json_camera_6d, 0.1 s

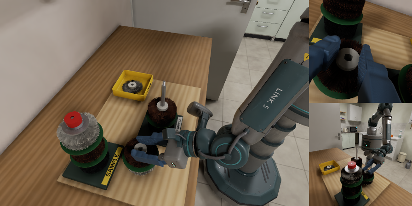R -39 115 528, -83 9 54, 33 -71 62, 33. Camera 1443, 1 -67 -74
{"arm": {"position": [-0.039, 0.115, 0.528], "rotation": [-0.440, -0.700, -0.562, 0.333, -0.708, 0.623], "gripper": 0.033}}

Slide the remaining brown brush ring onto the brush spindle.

{"arm": {"position": [-0.037, 0.097, 0.513], "rotation": [-0.441, -0.700, -0.562, 0.333, -0.709, 0.622], "gripper": 0.026}}
